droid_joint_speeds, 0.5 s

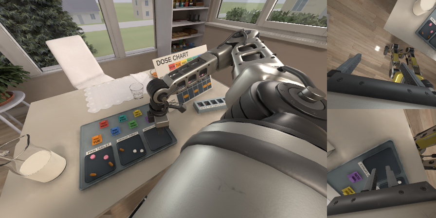R joints 99 71 -120 136 -105 73 11, 289 -255 821, 0 0 -100, -83 56 0, 25. L joints 35 127 -3 129 136 -96 28, 221 337 1108, 0 0 -100, 0 -100 0, 110. Torso joints 359. Base. Head -48 46. Camera 94 -60 1233, 47 -52 -72, -74 -67 0

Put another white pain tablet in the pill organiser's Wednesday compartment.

[-0.22, -0.93, 0.22, -0.29, 0.05, -0.05, 0.66, 0.77, 0.00, 0.00, 0.00, 0.00, 0.00, 0.00, 0.00, 0.00, 0.000, 0.000, 0.000, 0.000, 0.00, 0.00]
